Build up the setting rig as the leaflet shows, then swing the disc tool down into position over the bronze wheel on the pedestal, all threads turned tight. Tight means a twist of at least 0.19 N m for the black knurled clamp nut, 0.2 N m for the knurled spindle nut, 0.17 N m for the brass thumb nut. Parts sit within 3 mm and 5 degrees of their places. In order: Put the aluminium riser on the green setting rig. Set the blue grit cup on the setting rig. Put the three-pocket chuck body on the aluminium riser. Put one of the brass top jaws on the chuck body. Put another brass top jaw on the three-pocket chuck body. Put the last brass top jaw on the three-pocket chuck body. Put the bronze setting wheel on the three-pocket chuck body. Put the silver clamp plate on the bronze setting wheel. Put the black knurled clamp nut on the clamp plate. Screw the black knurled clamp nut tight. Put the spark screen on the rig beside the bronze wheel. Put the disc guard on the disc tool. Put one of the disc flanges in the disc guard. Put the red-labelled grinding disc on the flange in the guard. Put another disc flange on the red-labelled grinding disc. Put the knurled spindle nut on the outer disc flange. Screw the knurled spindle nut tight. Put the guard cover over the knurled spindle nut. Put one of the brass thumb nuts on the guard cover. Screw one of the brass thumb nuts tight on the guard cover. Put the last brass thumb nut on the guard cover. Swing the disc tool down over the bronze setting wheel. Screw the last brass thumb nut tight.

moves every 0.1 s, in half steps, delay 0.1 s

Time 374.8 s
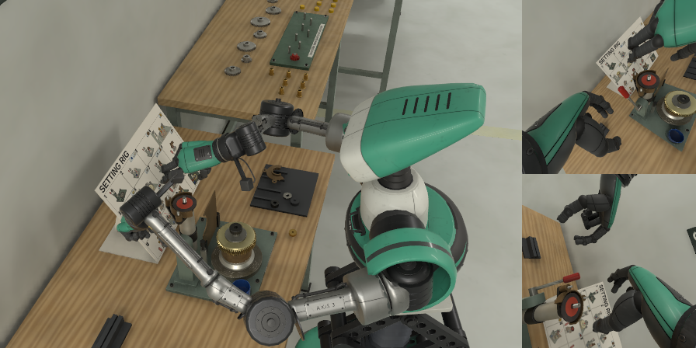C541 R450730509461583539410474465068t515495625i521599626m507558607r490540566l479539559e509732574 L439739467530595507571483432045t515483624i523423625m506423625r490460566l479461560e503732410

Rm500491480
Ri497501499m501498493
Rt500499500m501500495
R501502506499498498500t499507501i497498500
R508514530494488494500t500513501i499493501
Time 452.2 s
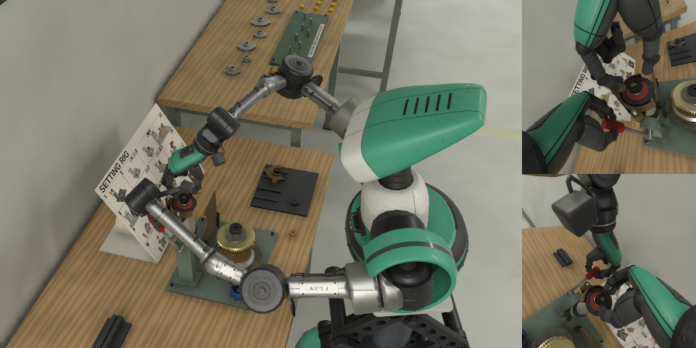C541 R451740513499600500401499488031t514524624i524570626m506570625r490541563l478540558e522704587 L432758496507600501534499406014t516468623i525440625m506439625r490457556l478458551e501736430

R502494503r500500502
hold
hold
L500500500
L503498501500500504500t499484495i498510497m500510495
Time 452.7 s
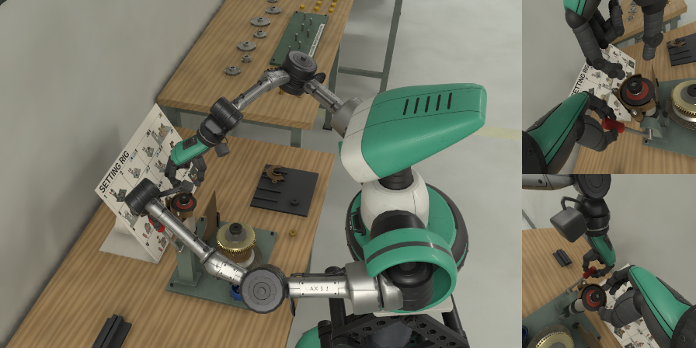C541 R452738513499600500401499488030t515524624i524570626m506570625r490541565l478539559e522704588 L432758496506600501534499406014t515468623i524440625m506439625r490457556l478458551e501736430

Rl500500501 L503498501t500495499i499503499m500504499
Lt501501500i500499500m500500499
Lt500501500i500499500m500499500
Lt500502500i500498500m500499499
Lt500502500i500498500m500498500
Lt500506500i500493500m500494500r500501501l500501501
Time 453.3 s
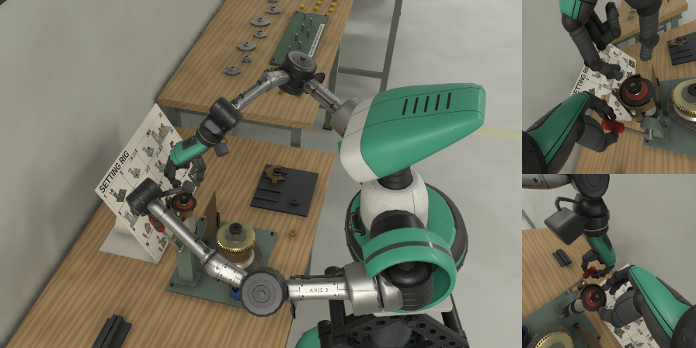C541 R452738513500600500401500488031t515524624i524570626m506570625r490541566l478539560e522704588 L432758496505600501534499406020t515471624i525437626m507436626r490457556l478458551e501737429

Lt500511500i500488499m500489499r500501502
Lt500509501i499490500m500491500r500502506l501502505
Lt500504501m500495500r500501504l500501504
Ll501502504
Lr500502503l501501503
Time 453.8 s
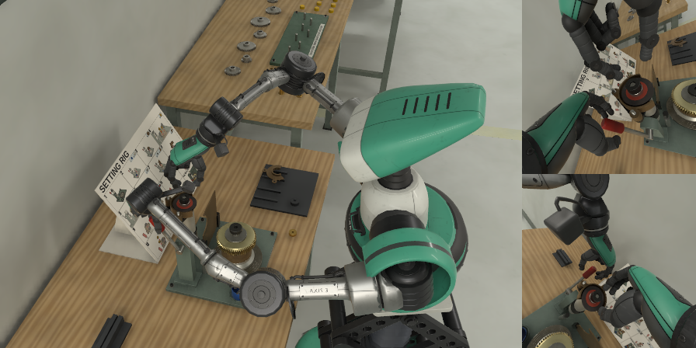C541 R452738513500600500401500488031t515524624i524570626m506570625r490541566l478539560e522704588 L433758496505600501534499406040t515481625i524426626m507425625r490459561l478460555e502737429

L501496497r500502503
L497478495r500501503
L491456489r500500502l500500502
L489446485
L489448476r500499501
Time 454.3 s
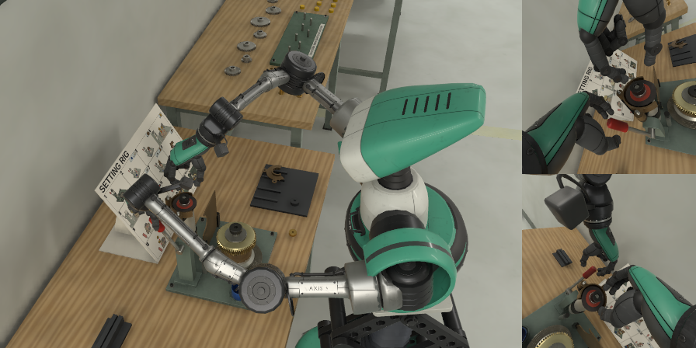C541 R452738513500600500401500488031t515524624i524570626m506570625r490541566l478539560e522704588 L431753495505600501534500406040t515480625i524426626m507425625r490461565l479461559e501734430

L485450458r500499501
L481450437
L479450422
L481456421
L486472448
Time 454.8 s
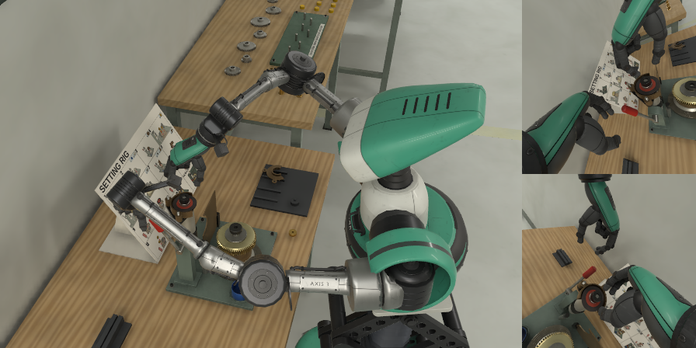C541 R452738513500600500401500488031t515524624i524570626m506570625r490541566l478539560e522704588 L427739479505600501534500406040t515480625i524426626m507425625r490460566l479461560e501723426

hold
hold
hold
hold
Rt500499500i499502500
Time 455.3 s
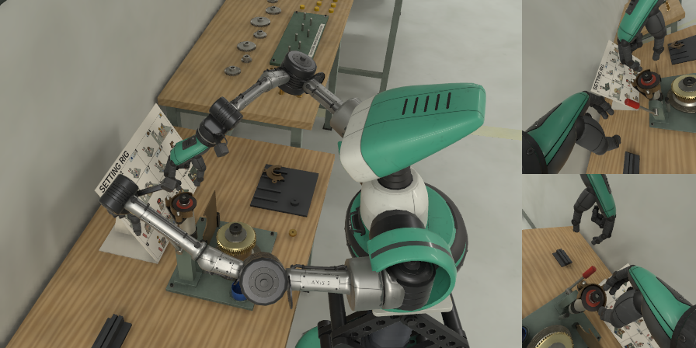C541 R452738513500600500401500488031t515524624i524570626m506570625r490541566l478539560e522704588 L426738477505600501534500406040t515480625i524426626m507425625r490460566l479461560e501722426

Rt500491502i498511502m499491494
Rt500479502i496523502m499478478
Rt501471500i496529499m500477463
Rt501473497i495524496m501484459
Ri495513496m501494475
Rm501500488
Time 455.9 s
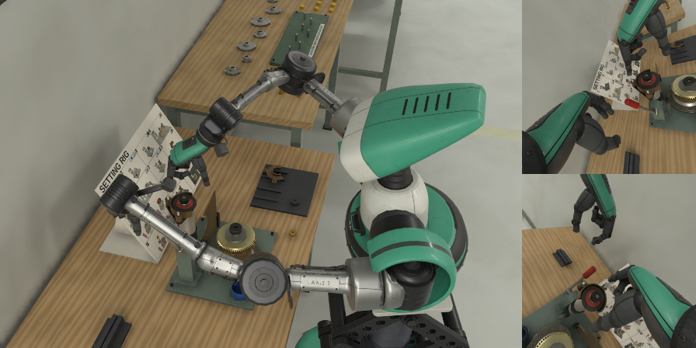C541 R452738513500600500401500488062t515496625i519600626m506544588r490541566l478539560e522704588 L426738477505600501534500406040t515480625i524426626m507425625r490460566l479461560e501722426

Rm500500495
hold
R503506517503488501500t499505501i499495501
R504518548507468501500t500511501i500489501
R512536581510454501500t500513501i500488501
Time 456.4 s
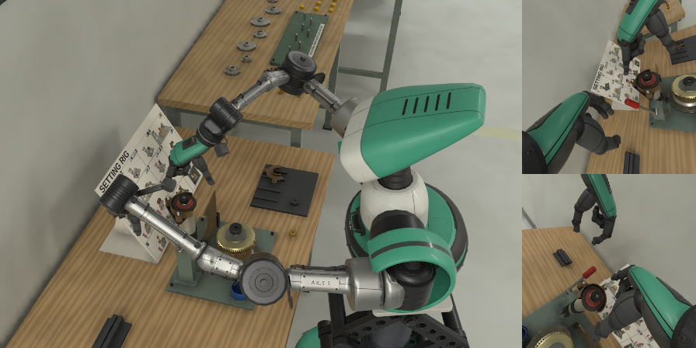C541 R452739515499600502402500482066t515491624i515601625m506543575r490541566l478539560e525706591 L426738476505600501534500406040t515480625i524426626m507425625r490460566l479461560e501722426

R521554605511446503500t500511499i500491499
R530566614510446506500t500510493i500491490
R535572614508448507500t500512485i500489484
R542574610507450505500t501511491i500492495
R545576608507452505500t500513497i501489498m500500498r500500498l501500498
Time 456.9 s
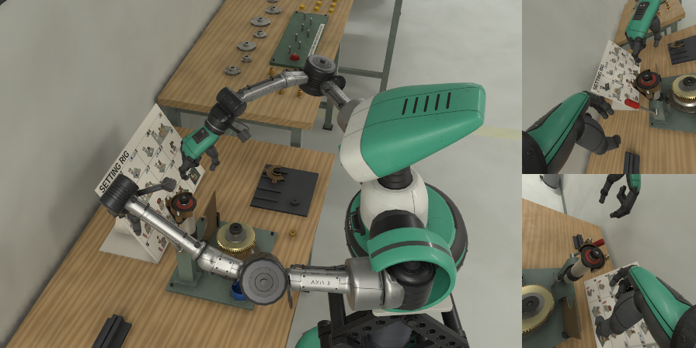C541 R457752539494599508417500445038t515510618i515582617m506543574r490541566l478539560e542717605 L426738477505600501534500406040t515480625i524426626m507425625r490460566l479461560e501722426

R550576608507454505500t500501495i500499495m500501500r500499501l501500500
R553576606508454507500t500505495i501495496m500500499r500499500l500500499
R558576603507454508500t499494497i499507498m500500501r500500501l500500501
R562576601506454506500t499500500i500500499
R566576600504456507500t500507499i501492496m500500498r500501498l500500498e572512501
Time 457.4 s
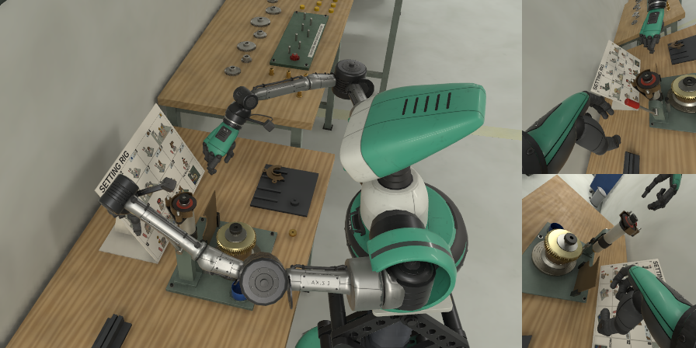C541 R472774569484598510449500414029t515517610i516578612m506543574r490540566l479539559e570725612 L426738477505600501534500406040t515480625i524426626m507425625r490460566l479461560e501722426

R568574599504456507500t501500500i500500499m500501500r499500500l500499500e564514498 Le501496495
R572576597504456507500t501504498i500497499m500500498r500500499l500500498
R574572594503456510500t500493499i499507500m500500502r500500502l500500501
R580578592502456508500t500495499r500500501
R581574590502454508500
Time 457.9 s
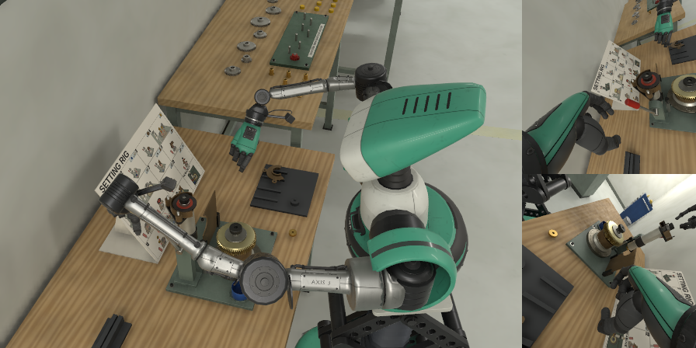C541 R488791591476597505480500402024t516520608i516575610m506544573r490540565l478539558e582727612 L426738477505600501534500406040t515480625i524426626m507425625r490460566l479461560e501721426

R580572584502454508500
R577566576500456509500
R569558564499462507500
R559552551500468504500e495506503
R542536534501478502500e492506502
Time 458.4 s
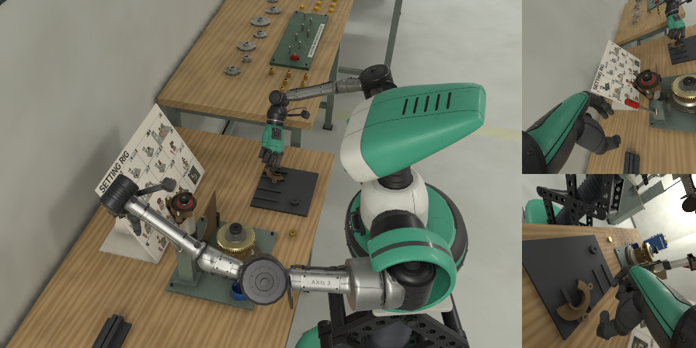C541 R508809610468595494517500401032t516515608i515579609m506544575r490540566l478539559e586728611 L426738477505600501534500406040t515480625i524426626m507425625r490460566l479461560e501721426

R520518514501488502500e496504500
Re498500501
hold
R500498500
hold
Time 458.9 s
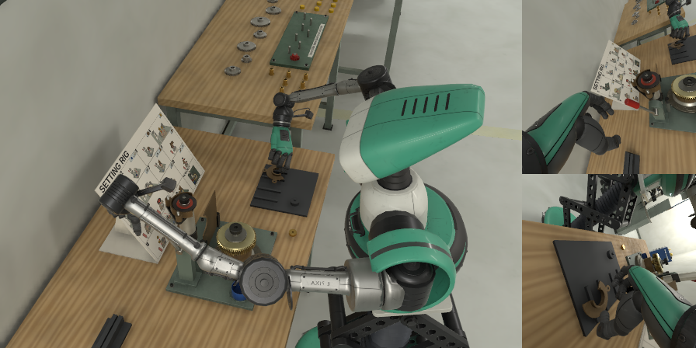C541 R513813614467594491527500404032t516515608i515579609m506544575r490540566l478539559e585729611 L426738477505600501534500406040t515480625i524426626m507425625r490460566l479461560e500722426

hold
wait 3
R502516496
R504532495499502498500
R504536495
R502528499
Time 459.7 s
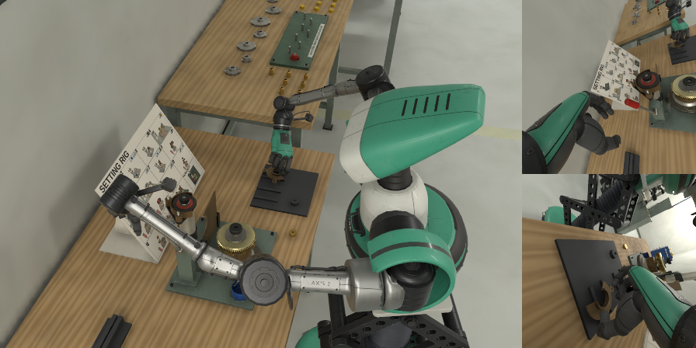C541 R514817614468594491527500404032t516515608i515579609m506544575r490540566l478539559e583729612 L426738477505600501534500406040t515480625i524426626m507425625r490460566l479461560e500722426

R500516500
hold
R502500499
Rt500503498i500497498
Rt501508498i501492498
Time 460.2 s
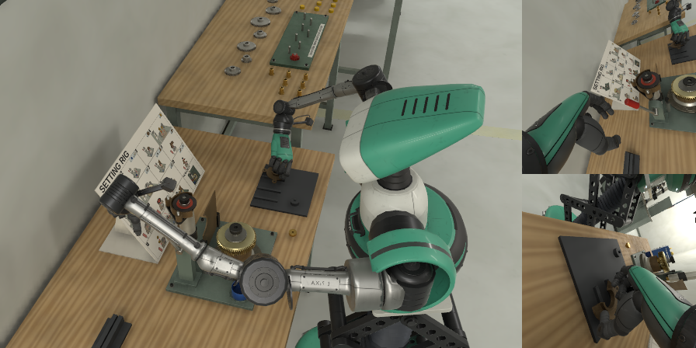C541 R514820614468594491527500404031t516515608i516579609m506544575r490540566l478539559e581729612 L426738477505600501534500406040t515480625i524426626m507425625r490460566l479461560e500722426

Rt501511499i501489499
Rt500502499i500498499m500500499
Rt500502499i500498499m500500498r500500499l501500499
Rt500505498i501495497m500500497r500500497l501500497
Rm500500497
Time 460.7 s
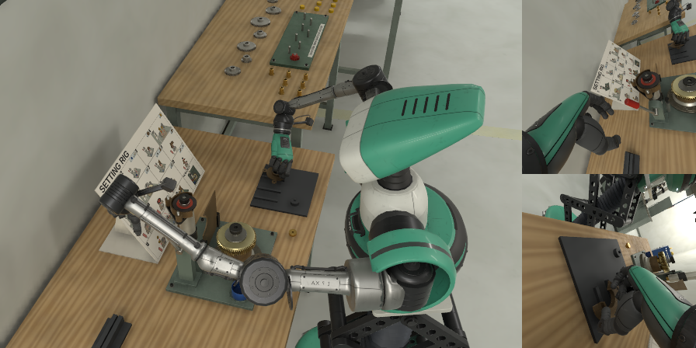C541 R514820614468594491527500404022t516521606i517573607m506544573r490540565l479539559e582729612 L426738477505600501534500406040t515480625i524426626m507425625r490460566l479461560e500722426

Rt501506499i501494499m500500497r500500497
R500498500t501507499m500500497r500500497l500500498
R500492500t501508498i501493498m500500497l500501498
R500484500t501509498i501492498m500500497r500500497l501501498
R500474500m500500497r500501497l501501498
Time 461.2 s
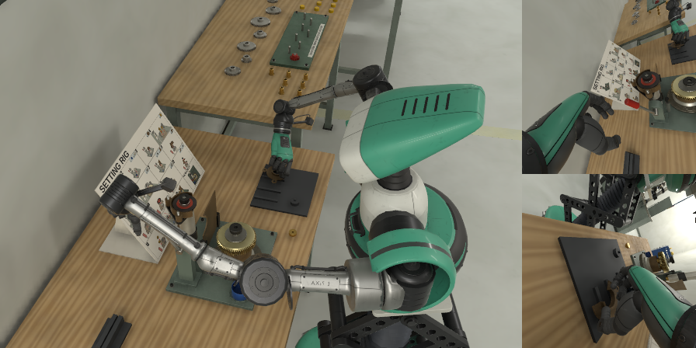C541 R514819614468594491527500404022t517521607i517573608m506544568r490540560l479540555e582729612 L426738477505600501534500406040t515480625i524426626m507425625r490460566l479461560e500722426

R500470500
R500478500m500500497r500501497l500500498
hold
hold
Rm500501498r499501499l500501499
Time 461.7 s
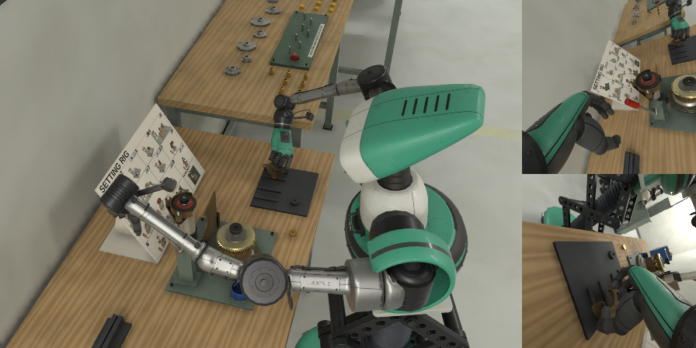C541 R514815614468594491527500404022t517521607i517573608m506544564r490541557l479540552e584729611 L426738477505600501534500406040t515480625i524426626m507425625r490460566l479461560e500722426

hold
R495482491
R488452479
R476428461
R466418444502500499500e520504498
R458418430e505504497
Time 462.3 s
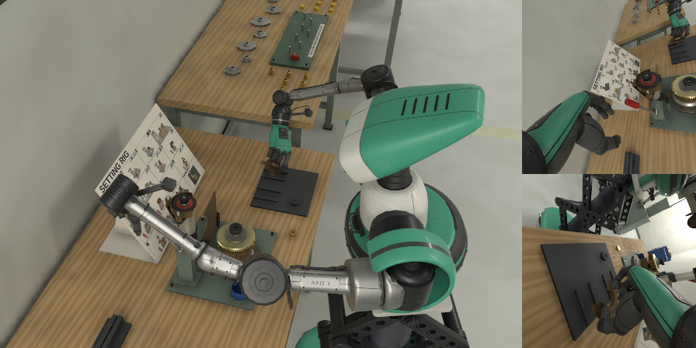C541 R511807610468594491526500404022t517521607i517573608m506545563r490542556l478541551e587728611 L426738477505600501534499406040t515480625i524426626m507425625r490460566l479461560e500722426

R454420423
R452428419
R448430417
R448430417
R450432416500498500500
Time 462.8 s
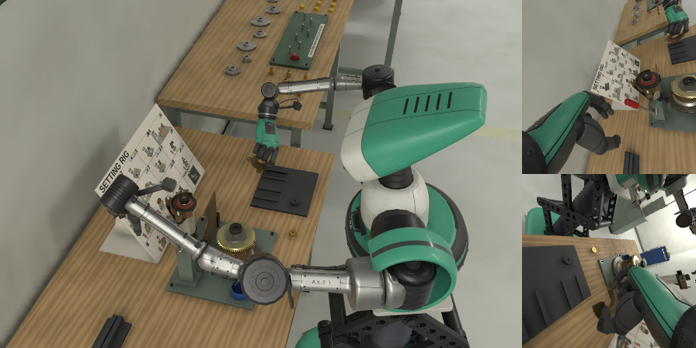C541 R499788591468595492526501404022t517521607i517573608m506545563r490542556l478541551e585728611 L426738477505600501534499406040t515480625i524426626m507425625r490460566l479461560e501721426

R449434414 L502498499
R449434414
R447436415
R448438412
R447438411
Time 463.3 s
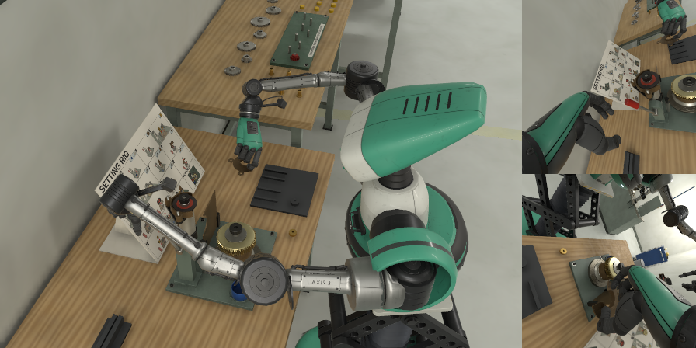C541 R484770567469595492527501404022t517521607i517573608m506545563r490542556l478541551e567724612 L426738477505600501534500406040t515480625i524426626m507425625r490460566l479461560e501721425

R448438412
R446440413
R445442412
R445442412e414470471
R447442411e416464462
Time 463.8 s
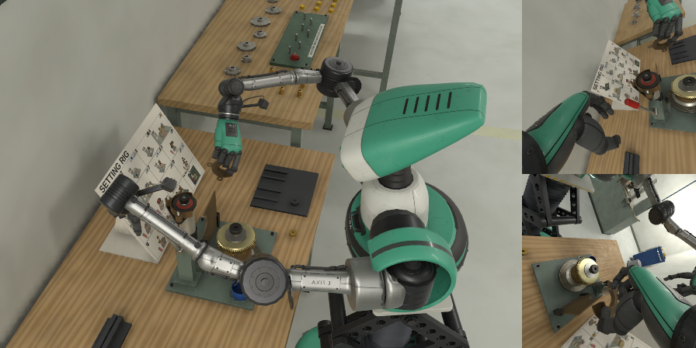C541 R472756547469595492527501404022t517521607i517573608m506545563r490542556l478541551e550720609 L426738477505600501534499406040t515480625i524426626m507425625r490460566l479461560e501721425

R446444409e417462455
R445446407
R444452410500500500500
R446458413
R451474422
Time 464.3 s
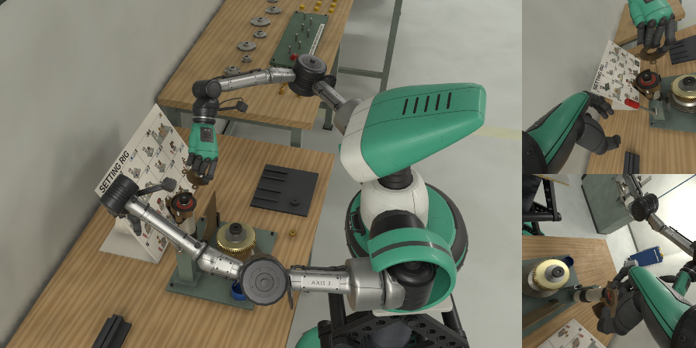C541 R456741522469595493527502404022t517521607i517573608m506545563r490542556l478541551e525710593 L426738477504600501534500406040t515480625i524426626m507425625r490460566l479461560e501721425

R461494435e453486451
R474506458e470492467
R489506481e488496486
hold
R501498502
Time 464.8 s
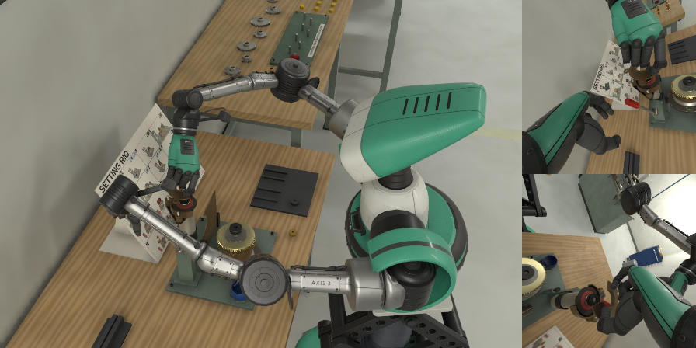C541 R449740510469595493527502404022t517521607i517573608m506545563r490542556l478541551e518708585 L426738476505600501534499406040t515480625i524426626m507425625r490460566l479461560e501721425

hold
R500502500
R500514500
R500526500
R501534502
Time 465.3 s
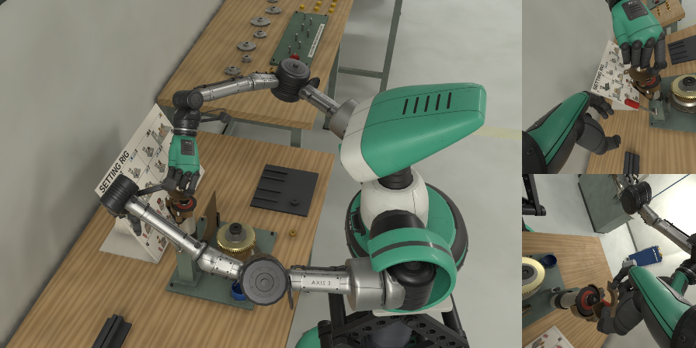C541 R449741510468595493527502404022t517521607i517573608m506545563r490542556l478541551e518709585 L426738476505600501534500406040t515480625i524426626m507425625r490460566l479461560e501721425

R501532502
R500526500
R500518500
R500514500
R500512500
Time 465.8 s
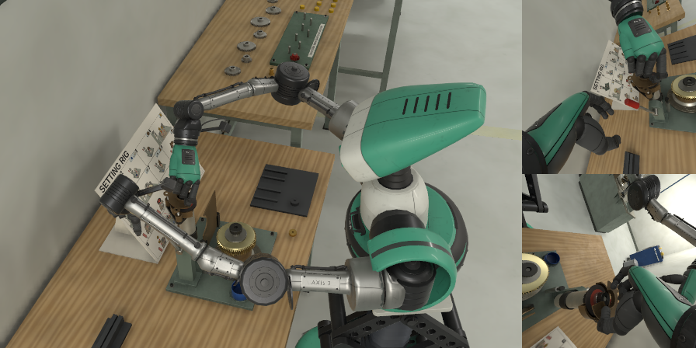C541 R449748511469595493527502404022t517521607i517573608m506545563r490542556l478541551e519712586 L426738477505600501534500406040t515480625i524426626m507425625r490460566l479461560e501721425

R502516499
R502518499
hold
R500506500
hold
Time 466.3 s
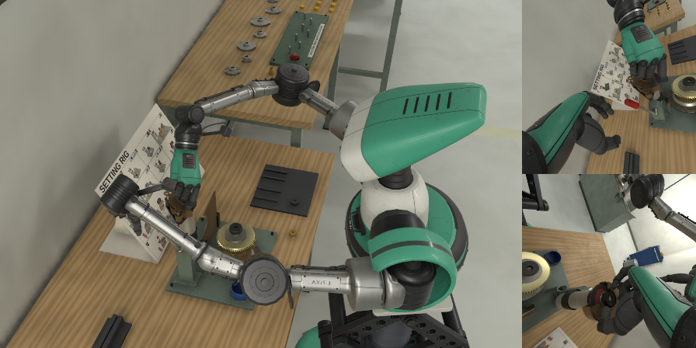C541 R449751511468595493527502404023t517521607i517572607m506545563r490542556l478541551e519713587 L426738477504600501534500406040t515480625i524426626m507425625r490460566l479461560e501721425

hold
R500488500e497488495
R500472500e500482496
R499456498e498476492
R502454499e499482494
R502452499
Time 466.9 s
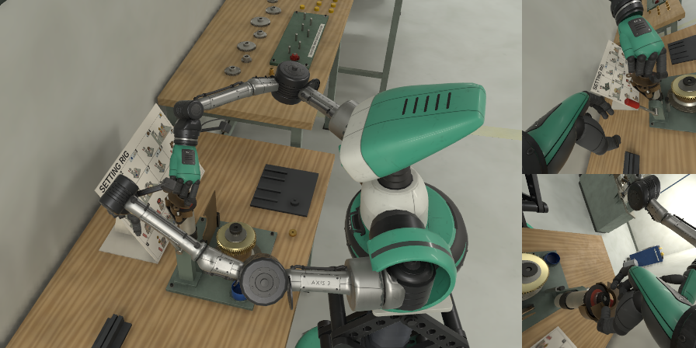C541 R448747511469595493527502404022t517521607i517572608m506545563r490542556l478541551e519711586 L426738476505600501534499406040t515480625i524426626m507425625r490460566l479461560e501721425

R503458501
R500476500
R500496500
R500506500
R500504500
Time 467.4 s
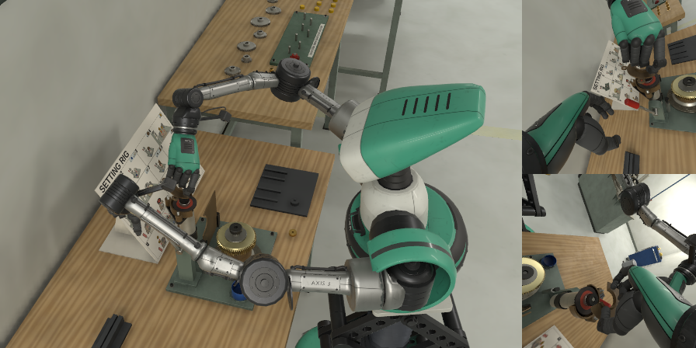C541 R449740510469595493527502404022t517521607i517572608m506545563r490542556l478541551e518708585 L426738476505600501534500406040t515480625i524426626m507425625r490460566l479461560e501721425

Rt499509497r500501499
hold
hold
R500498500505500488500
R500498500508500477500
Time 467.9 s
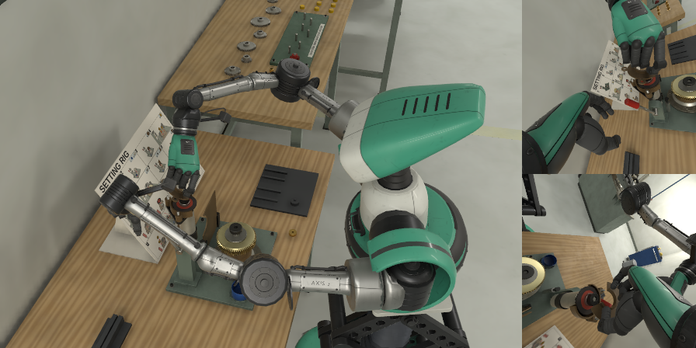C541 R449740510469595493527502404022t516521607i517573608m506545563r490543556l478541551e518709585 L426738476505600501534500406040t515480625i524426626m507425625r490460566l479461560e501721425

R497498499509498472500
R496500498509498472500
R497500499509500472500
R500498500509500472500
R500498500505500481500
